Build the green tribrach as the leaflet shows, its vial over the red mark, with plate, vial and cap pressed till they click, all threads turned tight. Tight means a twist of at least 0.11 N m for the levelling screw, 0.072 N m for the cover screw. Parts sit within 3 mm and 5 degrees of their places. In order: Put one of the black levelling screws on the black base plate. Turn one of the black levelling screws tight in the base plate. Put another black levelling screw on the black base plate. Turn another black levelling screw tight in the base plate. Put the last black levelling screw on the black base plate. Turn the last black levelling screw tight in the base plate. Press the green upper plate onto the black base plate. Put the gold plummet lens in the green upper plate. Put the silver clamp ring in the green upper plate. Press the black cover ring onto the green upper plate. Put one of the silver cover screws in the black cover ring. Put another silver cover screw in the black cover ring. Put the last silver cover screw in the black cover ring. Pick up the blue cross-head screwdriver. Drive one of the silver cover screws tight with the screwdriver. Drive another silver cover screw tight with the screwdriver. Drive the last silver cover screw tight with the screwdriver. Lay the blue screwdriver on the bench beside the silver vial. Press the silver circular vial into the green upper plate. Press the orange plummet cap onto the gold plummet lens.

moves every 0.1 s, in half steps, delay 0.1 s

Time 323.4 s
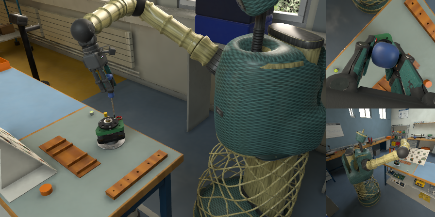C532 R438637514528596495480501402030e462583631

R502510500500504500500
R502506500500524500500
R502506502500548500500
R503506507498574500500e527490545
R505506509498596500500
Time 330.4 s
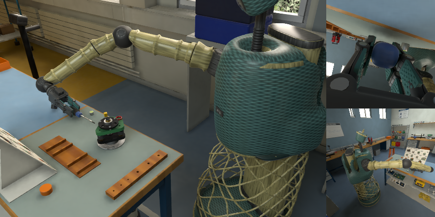C532 R380694559574535442562500579030e443622622

hold
hold
R502500500500502500520
R502500500
R502498500500500500500
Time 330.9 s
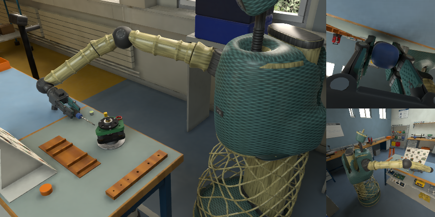C532 R380695559573535441562500578047e443622622

hold
hold
hold
R502480498
R502460498504500503486e510478516
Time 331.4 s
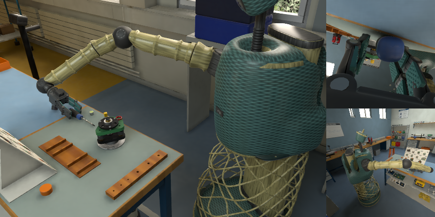C532 R380695559573535442562500578051e443622622

R508450501515500521500e523442532
R516454503524498538500e539404537
R526468504531498546500
R528484504536498550500
R527494508538496553500
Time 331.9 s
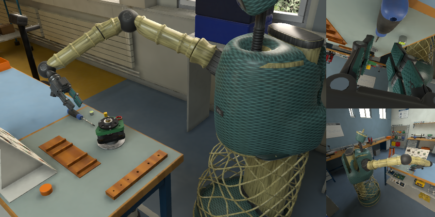C532 R385685560557569455561502579037e454597631

R529498509540496553500
R531500507542496553500
R531500507542496555500e571382465
R533502507538496551500e567390450
R533502507534496542500e561402435
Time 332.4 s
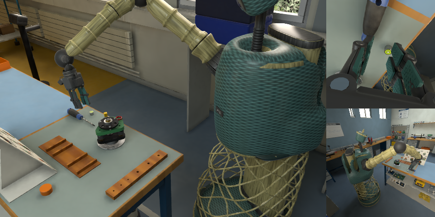C532 R392685563518597485557502582037e469571628

R527500506524498528500e546428443
R521500505514500514500e528460464
R514500504507500505500
hold
R502500498500500500500
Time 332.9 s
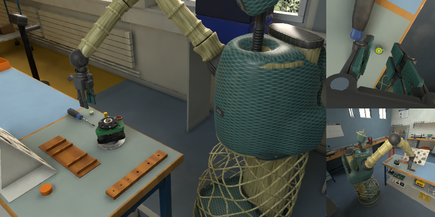C532 R398685565500600500556500583037e480555617

hold
hold
R500512500
R500530500
R498538500
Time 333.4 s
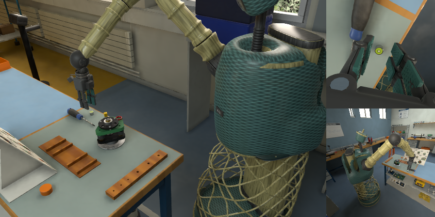C532 R398687565500600500556500583037e479555617

R498536500
R500530500
R502520498
R502510498
hold
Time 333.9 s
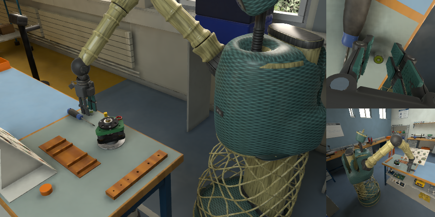C532 R398696565500600500556500583037e475558614

R500500500
R500500500500500500464
Re499504506
hold
hold
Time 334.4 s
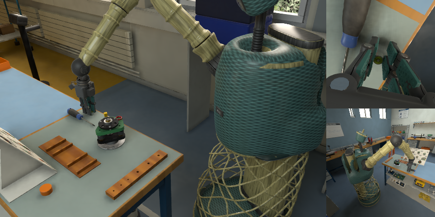C532 R398696565500600500556500583019e475559615

hold
hold
R500480500
R502460498500502500500
R509432493500508500500e532468505
R519414483500518500500e545456497
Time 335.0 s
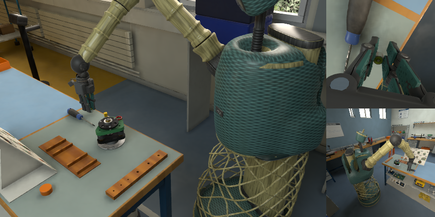C532 R398690565500600500557500582019e477557615

R538420464500532500500e553446470
R560438445500544498500e555442446
R571452435502554498500e558440428
R574460433500560498500
R574464433498562500500
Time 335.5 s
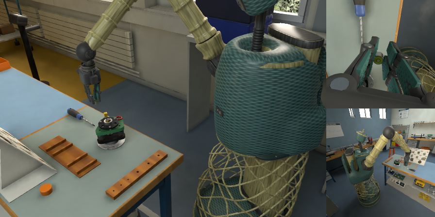C532 R412672552500600501584500554019e492542605

R574464431498564500500
R576462429500564498500e577458413
R576462429500564498500e580464418
R576464433498560498500
R571470435498554498500
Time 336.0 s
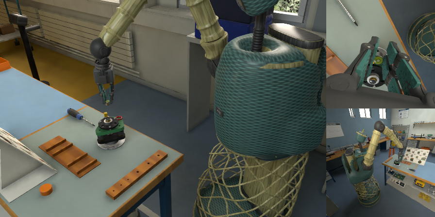C532 R433662533499600501600501496019e513529580

R560496443500544498500
R544522456500532500500
R524534478498518500500
R507528495498508500500e485506492
R500516502
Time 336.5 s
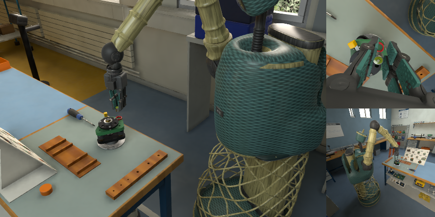C532 R445665522500600500594500465019e525526562

hold
R500500498500500500500
hold
R500502502
R500516502
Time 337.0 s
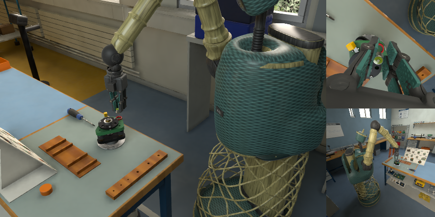C532 R445666522500600500594500465019e524526562

R500532502
R500532500
R500526500
R500516500
R500512500
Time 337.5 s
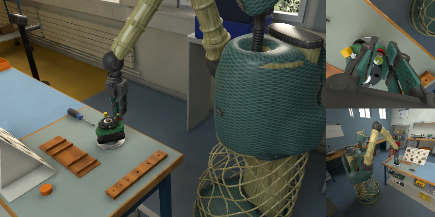C532 R445673522500600500594500465019e520528560

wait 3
R500502498
R500504498
R500506498
hold
hold
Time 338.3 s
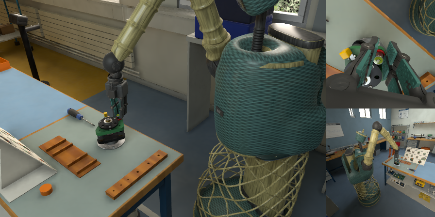C532 R445674522500600500594500465019e520528560

R500510498
R500516498
R500520498
R500522498
hold
hold
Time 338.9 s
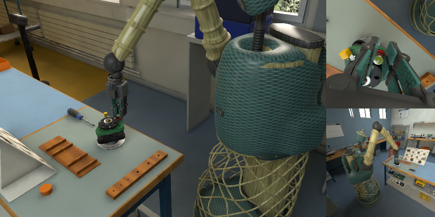C532 R445674522499600499594501465019e519529560

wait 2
R500514498
R500508498
R500504498
R500500498
hold
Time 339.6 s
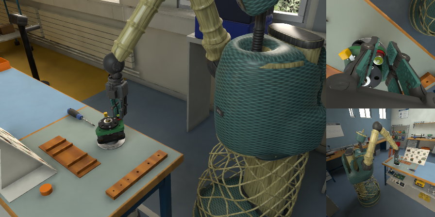C532 R445674522500600500594500465019e519529559

hold
R500500498500500500510
hold
hold
hold
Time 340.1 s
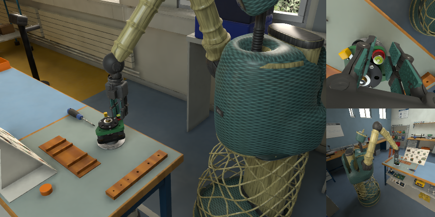C532 R445674522500600500594500465029e520529559

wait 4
R500498502
Re497500508
hold
hold
R502476498
R501448496500498500540
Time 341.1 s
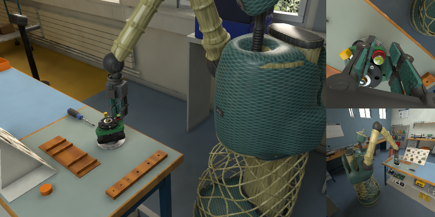C532 R445674522500600500594500465029e519529560

R495426483500488500540
R485424465500474500539e514490527
R474460435500458500500e473506514
R466500411500448498500e439524490
R459522400500438498500e420536479
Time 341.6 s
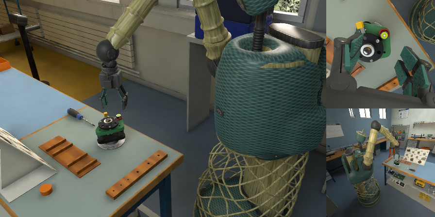C532 R440659509500600500600500494072e519528563

R459526400500432500500e416542480
R461524403500428502500e416546482
R463524403498424502500
R461526401498420500500
R461528401498418500500
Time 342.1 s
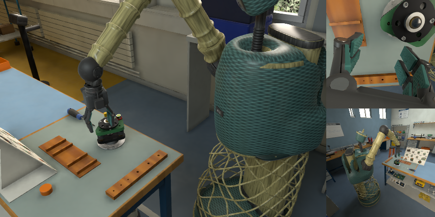C532 R429666481501600501580499560072e496542557

R461528403498416502500e417568474
R461526403498416502500e420574471
R461526403500418500500e427578464
R461528403500420500500e434582457
R455528404498424502500e441588452
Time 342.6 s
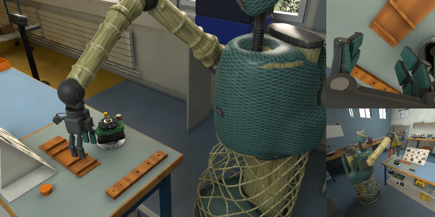C532 R418673454501600501513499599072e475563547

R448530410498428502500e447592449
R434532422498434502500e450598447
R424532433498440502500e456600448
R423532447498452502500e466596450
R430526458498464502500e473588453
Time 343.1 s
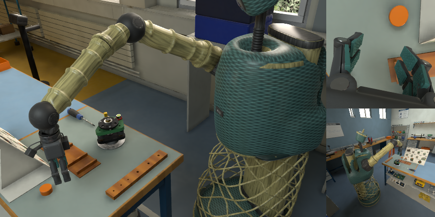C532 R400682434501600500455500589072e462590532

R450518470500476502500
R471512481500488502500
R487506492
hold
R498498500
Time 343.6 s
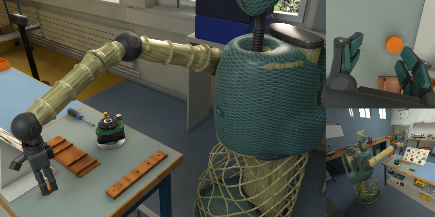C532 R392685430501600500445500583072e460600526

hold
R500502500
R492514509
R483526516
R481534517
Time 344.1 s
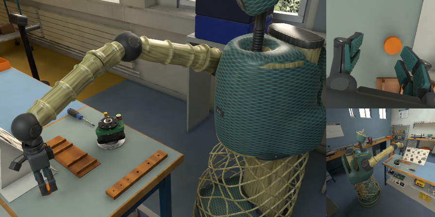C532 R390688431500600500445500584072e459602527

R483538516
R491532509
R495524503
R500520500
R502518500
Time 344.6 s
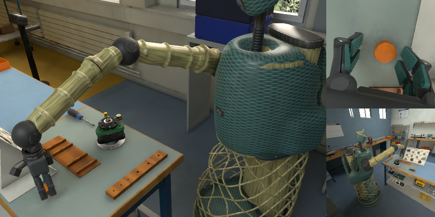C532 R388696433500600500445500584072e457606527

hold
R500502500
R500500500500500500460
R502500500500500500460
R500500500500500500460
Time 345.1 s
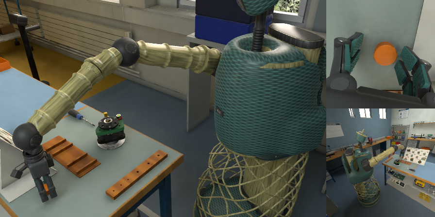C532 R388697434500600500445500584056e457606527

R500498500500500500460
R502500498500500500490
R500500498500500500490
R500500500500500500490
hold
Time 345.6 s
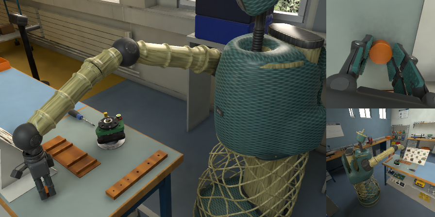C532 R388697433500600500445500584039e457606527

hold
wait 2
R500482500
R504462501
R519440505e507458519
R537426512e511436534
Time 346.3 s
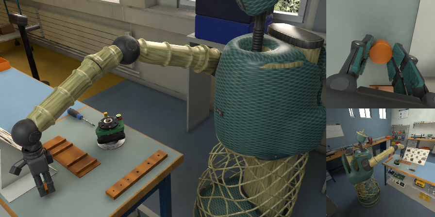C532 R390690434500600500445500584039e458601529

R551430533e514418551
R561442550e515412567
R560456568
R552464581
R547470587
